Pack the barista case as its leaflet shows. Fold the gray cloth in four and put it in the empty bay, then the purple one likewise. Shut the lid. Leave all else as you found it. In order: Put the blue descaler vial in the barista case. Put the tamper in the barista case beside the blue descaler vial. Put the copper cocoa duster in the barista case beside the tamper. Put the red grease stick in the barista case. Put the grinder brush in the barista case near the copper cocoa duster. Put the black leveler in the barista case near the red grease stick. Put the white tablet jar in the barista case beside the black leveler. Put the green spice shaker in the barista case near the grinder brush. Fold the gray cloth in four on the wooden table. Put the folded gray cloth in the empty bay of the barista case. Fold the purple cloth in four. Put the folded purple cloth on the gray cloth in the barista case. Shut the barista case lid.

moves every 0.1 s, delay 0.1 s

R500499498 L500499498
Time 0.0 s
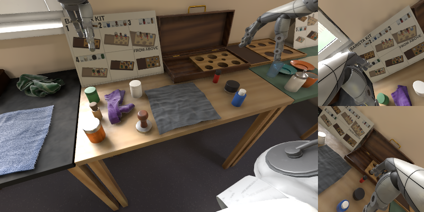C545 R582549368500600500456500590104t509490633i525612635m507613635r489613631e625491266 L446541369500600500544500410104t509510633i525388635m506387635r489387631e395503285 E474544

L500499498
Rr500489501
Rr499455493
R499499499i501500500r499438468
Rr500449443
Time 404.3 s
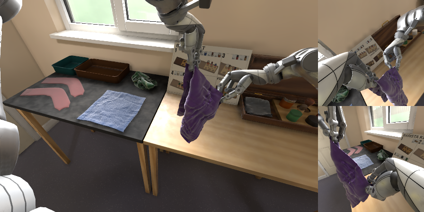C542 R557579351443575466450501586000t518547633i526559635m506556634r489546560e635575274 L524547350512599493445500417000t518454635i528446636m504448635r489454560e416500333 E517541

R507490500506505489500t501518492 L497507496500486501500t503474489e511489498
R506490500505505488500t501518492 L498508495500486502500t503474489
R505489501505504488500t501518492 L498509495500486503500t503474489
R504489501505504488500t501518492 L498510495501485504500t503474489
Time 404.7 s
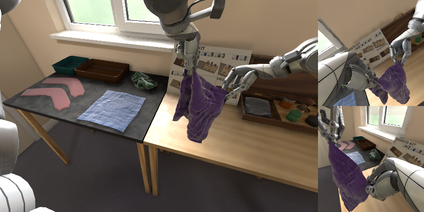C542 R560576352455586477456501590000t518547633i526559635m506556634r489546560e638569272 L523551349512599494463499407000t518454635i528446636m504448635r489454560e419496332 E517541

R503489502505505488500t501518492 L498510495501485504500t503474489
R503489501505505488500t501517492 L499509495501486503500t503474489
R503489501505505488500t501517492 L498509495501486503500t503474489
R503489501505504488500t501517492 L498509495501486503500t503474489
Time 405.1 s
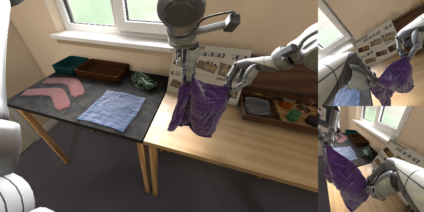C542 R563572354469594486463502593000t518547633i526559635m506556634r489546560e638562273 L522555347508600497484499401000t518454635i528446636m504448635r489454560e427492332 E517541

R503489502505504488500t501518493 L498510495500486503500t503474489
R502490502504505489500t501518493 L499510495500486503500t503474489
R502491501504505489500t501518493 L498509495500486503500t503474489
R502491501504504490500t501518492 L498508496501487503500t503474489e521496499
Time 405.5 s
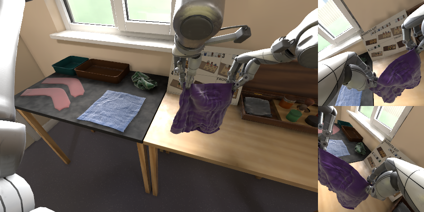C542 R565568355485599494470501595000t518547633i526559635m506556634r489546560e637555275 L521560345504600499505499400000t518454635i528446636m504448635r489454560e435490332 E517541

R501491501504503491500t501518492 L498507496501489503500t503474489e519497499
R501494500503502493500t501518492i497490496 L499506496500491502500t503474489e516499500
R501495500502502494500t501518492 L499504497500493502500t503474489
R500496500501502496500t501518492 L499503498500495501500t503474489
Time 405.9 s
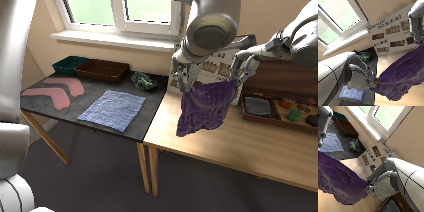C542 R567565356496600499474500596000t518547633i526559635m506556634r489546560e636551278 L521563344501600500520500402000t518454635i528446636m504448635r489454560e442488332 E517541

R499497500501501497500t501518492 L499502499500496501500t503474489
Rt501518492 L498501499t503474489
Rt501518492 Lt503474489
Rt501518492 Lt503474489
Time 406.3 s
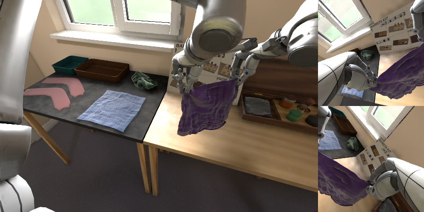C542 R567564356500600500475500597000t518547633i526560635m506556634r489546560e635549278 L521564344499600500525500403000t518454635i528446636m504448635r489454560e445488332 E517541

Rt501518492 Lt503474489
Rt501518492 Lt503474489
Rt501518492 Lt503474489
Rt501518492 Lt503474489
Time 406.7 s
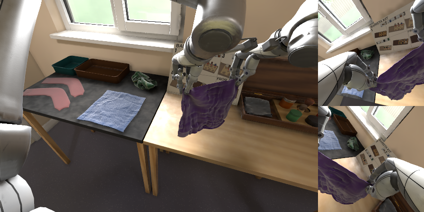C542 R567564356500600500475500597000t518547633i526560635m506556634r489546560e635549278 L521563344499600500525500403000t518454635i528446636m504448635r489454560e445488332 E517541

Rt501518492 Lt503474489
Rt501518492 Lt503474489
Rt501518492 Lt503474489
Rt501518492 Lt503474489
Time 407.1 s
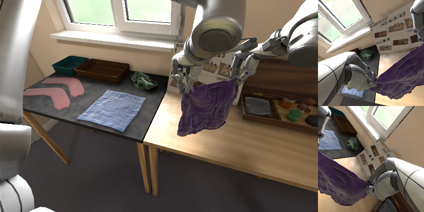C542 R567564356500600500475500597000t518547633i526560635m506556634r489546560e635549278 L521563344499600500524500403000t518454635i528446636m504448635r489454560e445488332 E517541

Rt501518492 Lt503474489
Rt501518492 Lt503474489
Rt501518492 Lt503474489
Rt501518492 Lt503474489
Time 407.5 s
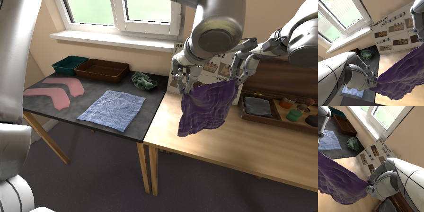C542 R567564356500600500475500597000t518547633i526560635m506556634r489546560e635549278 L521563344499600500524500403000t518454635i528446636m504448635r489454560e445488332 E517541

Rt501518492 Lt503474489
Rt501518492 Lt503474489
Rt501518492 Lt503474489
Rt501518492 Lt503474489
Rt501518492 Lt503474489
Rt501518492 Lt503474489
Rt501518492 Lt503474489
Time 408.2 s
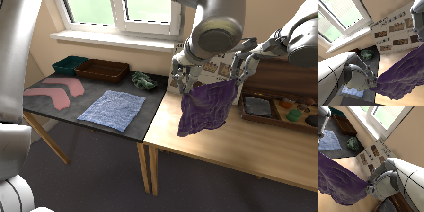C542 R567564356500600500475500597000t518547633i526560635m506556634r489546560e635549278 L521563344499600500524500403000t518454635i528446636m504448635r489454560e445488332 E517541

Rt501518492 Lt503474489
Rt501518492 Lt503474489
Rt501518492 Lt503474489
Rt501518492 L500499498500499500500t503474489
R500499500500498500500t501518492 L501500497500498500500t503474489
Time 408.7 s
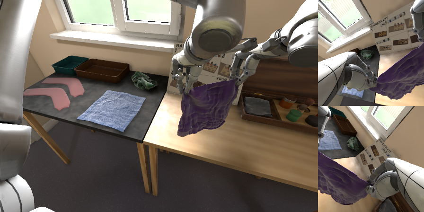C542 R567564356500600500475500597000t518547633i526560635m506556634r489546560e636549278 L521563344499600500525500403000t518454635i528446636m504448635r489454560e445488332 E517541

R501500501500496500500t501518492 L502500496500496500500t503474489
R501500502500495500500t501518492 L503500494500495500500t503474489
R501500504500493500500t501518492e500499501 L505500492500493500500t503474489
R502500505500492500500t501518492 L506501491500492500500t503474489
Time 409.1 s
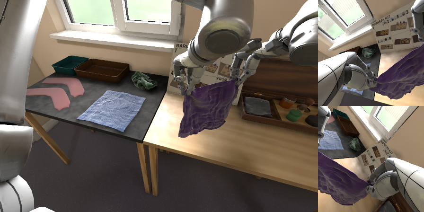C542 R568565357500600500469500595000t518547633i526559635m506556634r489546560e636550278 L522564342499600500530500405000t518454635i528446636m504448635r489454560e448488332 E517541

R502501505501491500500t501518492 L507501491500491500500t503474489
R501501505501491500500t501518492 L508501490500490500500t503474489
R502501505500491500500t501518492 L508501490500490500500t503474489
R501501504500490500500t501518492 L508501491500491499500t503474489
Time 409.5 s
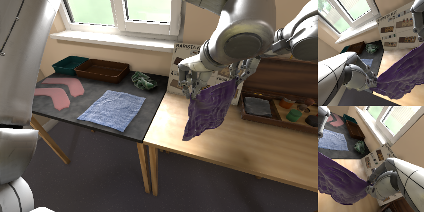C542 R569565360500600500457500590000t518547633i526559635m506556634r489546560e636550278 L525565339499600500544500410000t518454635i528446636m504448635r489454560e456488331 E517541

R500501504500490500500t501518492 L507501491500491500500t503474489
R500500505500491500500t501518492 L507501491500490500500t503474489
R500500505500491500500t501518492 L508502491500490500500t503474489
R500500505501491500500t501518492 L509502491500491500500t503474489e519498493
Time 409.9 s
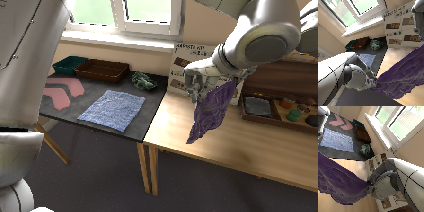C542 R570566362500600500445500583000t518547633i526559635m506556634r489546560e635551279 L529565335500600500556500417000t518454635i528446636m504448635r489454560e463488330 E517541

R500501504501491500500t501518492 L509501491500491500500t503474489e520492488
R499501503500490500500t501518492 L509500491500491500500t503474489e519494490
R499500503500490500500t501518492 L509501492500490500500t503474489
R499501504500491499500t501518492 L509501493500490499500t503474489
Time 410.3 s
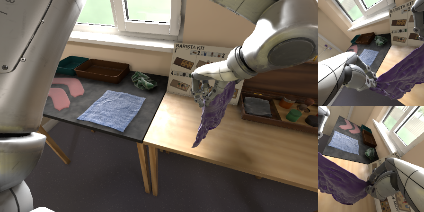C542 R570567364499600500433499574000t518547633i526559635m506556634r489546560e634552280 L534566332499600500566500425000t518454635i528446636m504448635r489454560e471486326 E517541

R499501505500491499500t501518492 L509501493500491499500t503474489
R498500504500490500500t501518492 L509501492500491500500t503474489e518501492
R498500503500491500500t501518492 L510501492500491500500t503474489e520496487
R498500502500491500500t501518492 L511501492500490500500t503474489e519498489
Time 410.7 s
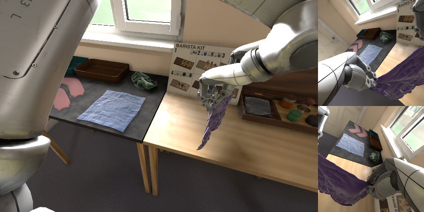C542 R570568366500600500423500564000t518547633i526559635m506556634r489546560e632552283 L538567329499600500576500435000t518454635i528446636m504448635r489454560e479486323 E517541

R498500502500491500500t501518492 L511501492500490500500t503474489
R497501503500490500500t501518492 L510501493500491499500t503474489
R497501503500490500500t501518492 L510501494500491499500t503474489
R497501502500491499500t501518492 L510501494500491500500t503474489
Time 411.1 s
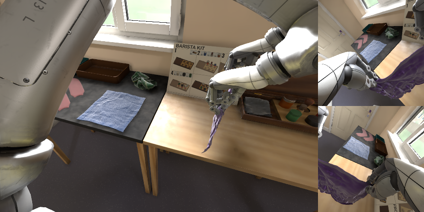C542 R569568368499600500415500553000t518547633i526559635m506556634r489546560e629552285 L543568326500600500585500447000t518454635i528446636m504448635r489454560e486486320 E517541

R497501501500491499500t501518492 L511502494500491500500t503474489e518505493
R498501501500491500500t501518492 L511502494500490500500t503474489e518501488
R498500501501491500500t501518492 L511501494500490499500t503474489e517502489
R496501501501491500500t501518492 L511501494500491499500t503474489
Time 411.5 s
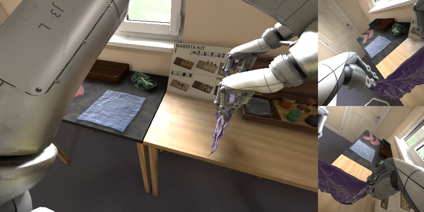C542 R569569369500600500409500541000t518547633i526559635m506556634r489546560e627552288 L549569324499600500591501459000t518454635i528446636m504448635r489454560e493488316 E517541

R494502502500492500500t501518492 L507502496500493500500t503474489
R493504502500494500500t501518492 L502504498500494500500t503474489
R492506502500496500500t501518492 L497507500500496500500t503474489
R490508501500498500500t501518492 L494508501500498501500t503474489
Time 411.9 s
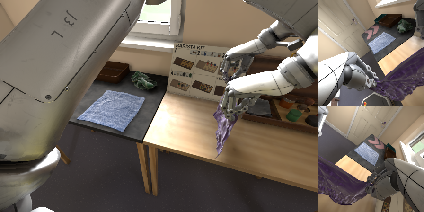C542 R567571370499600501405499531000t518547633i526559635m506556634r489546560e624553291 L551570323499600500595500469000t518454635i528446636m504448635r489454560e497490314 E517541

R489509502500499501500t501518492 L491509501501499501500t503474489
R488510503t501518492 L488510502501499501500t503474489
R487512503501500501500t501518492 L487511503t503474489
R486513503501500501500t501518492 L486512503500500501500t503474489
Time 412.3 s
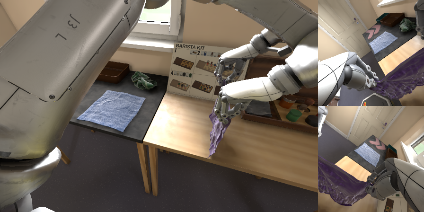C542 R563575371498600500405498530000t518547633i526559635m506556634r489546560e622556292 L548575324498600501596502471000t518454635i528446636m504448635r489454560e497491316 E517541

R487512503501500502500t501518492 L486513503500500502500t503474489
R486511503t501518492 L486512503t503474489
R486511502501500501500t501518492 L486511503501500501500t503474489
R485511503501500501500t501518492 L486510504501500501500t503474489
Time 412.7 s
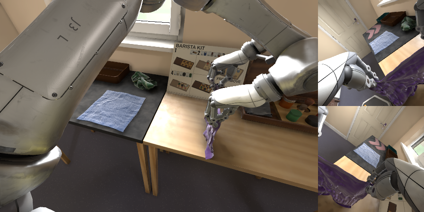C542 R557581373496600501405496530000t518547633i526559635m506556634r489546560e620560294 L542580325496600501595504470000t518454635i528446636m504448635r489454560e494493319 E517541

R485510503501500502500t501518492 L485510503501500502500t503474489
R485510503t501518492 L485510503t503474489
R485510504500500502500t501518492 L485510504500500502500t503474489
R485509504501500502500t501518492 L484509504500500502500t503474489
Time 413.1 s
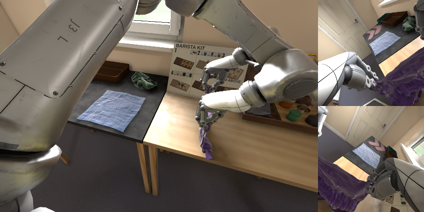C542 R551586375494600502405494530000t518547633i526559635m506556634r489546560e618563295 L537585327494600502595506470000t518454635i528446636m504448635r489454560e492494322 E517541

R484509504501500502500t501518492 L484509504501500502500t503474489
R484508503501500502500t501518492 L484509503501500502500t503474489e497502504
R484508503t501518492 L484509503501500502500t503474489
R484508503501500502500t501518492 L484508504501499502500t503474489
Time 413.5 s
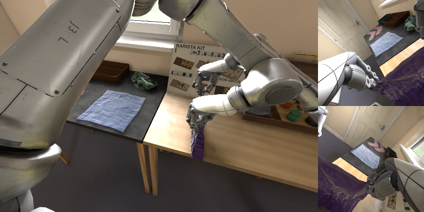C542 R545590377491600503405490529000t518547633i526559635m506556634r489546560e614567297 L530589329491600503595510470000t518454635i528446636m504448635r489454560e490495324 E517541

R484509504t501518492 L484508504500499502500t503474489
R484509504501500502500t501518492 L484509504500500502500t503474489
R484509504501500502500t501518492e491505505 L484509504501500502500t503474489
R484509503t501518492 L484509504501500502500t503474489
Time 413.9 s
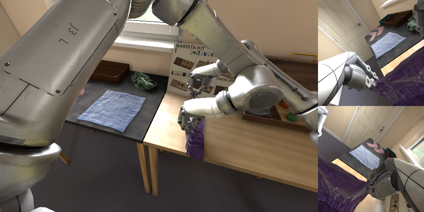C542 R539594379488599504405488529000t518547633i526559635m506556634r489546560e611570299 L524594331488599503595512471000t518454635i528446636m504448635r489454560e488496326 E517541

R484508503501500501500t501518492 L485508503t503474489
R485508503501500501500t501518492 L484508503500500501500t503474489
R485508504501500501500t501518492 L485508504501500501500t503474489
R485508504t501518492 L485508504t503474489e492509509
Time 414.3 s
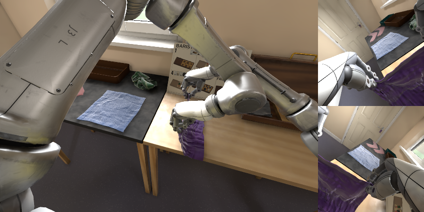C542 R532598380487599505405486529000t518547633i526559635m506556634r489546560e607572300 L518597333486599504595514471000t518454635i528446636m504448635r489454560e485497328 E517541

R486508503500500501500t501518492 L486508503t503474489
R486507503t501518492 L486508503t503474489
R487507503t501518492 L486507503t503474489
R486507503t501518492 L487507503t503474489
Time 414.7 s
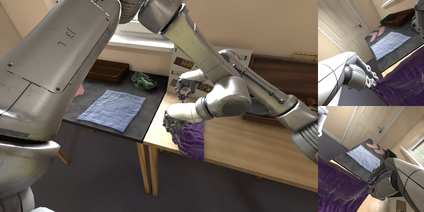C542 R527601382485599504406485529000t518547633i526559635m506556634r489546560e603574302 L512601335486599504594515471000t518454635i528446636m504448635r489454560e482499331 E517541

R486507503t501518492 L486508503t503474489
R486507503t501518492 L486508503t503474489
R486508503t501518492 L486507503t503474489
R487507503t501518492 L487507503t503474489
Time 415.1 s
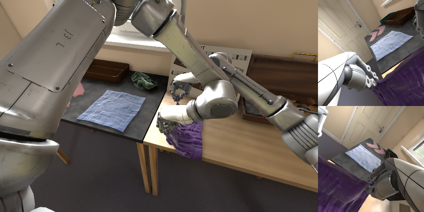C542 R521605384486599504406485529000t518547633i526559635m506556634r489546560e599575304 L506604337486599504594515471000t518454635i528446636m504448635r489454560e478501333 E517541

R489505502t501518492 L489506503t503474489
R492504501t501518492 L491504502t503474489
R495502500t501518492 L495502500t503474489
Rt501518492 Lt503474489
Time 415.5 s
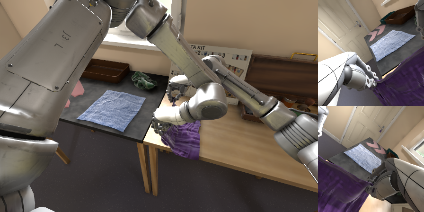C542 R517608385486599504406485529000t518547633i526559635m506556634r489546560e595577305 L502607338486599504594515471000t518454635i528446636m504448635r489454560e476502335 E517541

Rt501518492 Lt503474489
R500499498t501518492 Lt503474489
Rt501518492 Lt503474489
Rt501518492 Lt503474489
Rt501518492 Lt503474489
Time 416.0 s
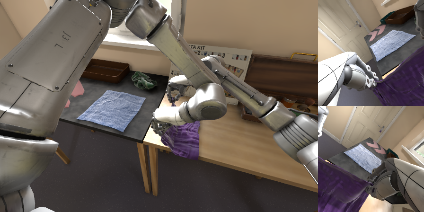C542 R517608385486599505406485529000t518547633i526559635m506556634r489546560e595577305 L502607338486599504594515471000t518454635i528446636m504448635r489454560e476502335 E517541

Rt501518492 Lt503474489
Rt501518492 Lt503474489
Rt501518492 L500500499t503474489
Rt501518492 Lt503474489
Rt501518492 L500499499t503474489
Rt501518492 Lt503474489
R501499499t501518492 L501499499t503474489
R503500498500499500500t501518492 L503500498500501500500t503474489
R507501497t501518492 L507501497500502500500t503474489
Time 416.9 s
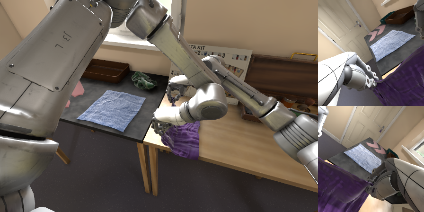C542 R517608385486599505406485529000t518547633i526559635m506556634r489546560e595577305 L503607338486599504594515471000t518454635i528446636m504448635r489454560e476502335 E517541

R511502495500499500500t501518492 L511502495500502500500t503474489
R514503494500498500500t501518492 L513503494500502500500t503474489
R515504494t501518492 L514504494500503500500t503474489
R514504495500499500500t501518492 L514504495500503501500t503474489
